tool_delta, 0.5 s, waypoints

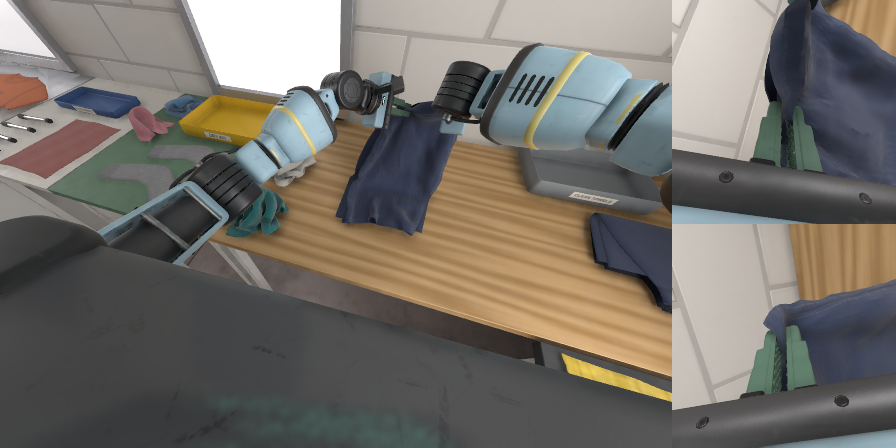R 303 298 543, 45 56 70, -13 81 -57, 7. L 180 309 580, 81 41 42, -12 82 -57, 7. Base. Head 15 55. Camera 1368, 0 82 57, 100 0 0

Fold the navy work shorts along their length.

R499504530503499501499 L486502525501498503498 B500500500 E499500
